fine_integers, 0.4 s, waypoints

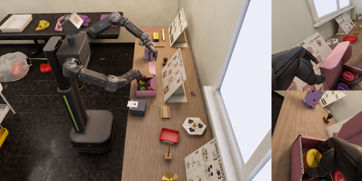R 558 52 47, 0 -1 -100, 62 79 0, 32, tips 13 8 105, 13 69 105, 5 37 54, -8 33 49, -18 34 44. L 654 115 256, -3 -42 -91, -87 46 -18, 23, tips 12 -15 104, 12 -64 106, 5 -37 63, -8 -33 55, -18 -33 50. Base. Camera 642 -1323 1316, -7 71 -70, 100 6 -4
55836,5248,4663,10210,29658,-64,3204,1269,828,10455,1282,6902,10542,550,3682,5396,-800,3348,4890,-1807,3426,4422,65397,11483,25585,14291,-24640,5183,2307,1214,-1488,10441,1220,-6433,10575,528,-3677,6272,-794,-3345,5500,-1768,-3281,4988,0,0,0

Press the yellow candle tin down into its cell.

56156,5275,4703,10208,29658,-74,1760,1368,2107,10353,1378,5640,10434,550,3783,5310,-800,3449,4798,-1807,3524,4326,65408,11497,25577,14294,-24645,5177,2260,1223,-1496,10443,1208,-6426,10575,526,-3680,6268,-796,-3347,5523,-1769,-3284,5022,3,-2,0
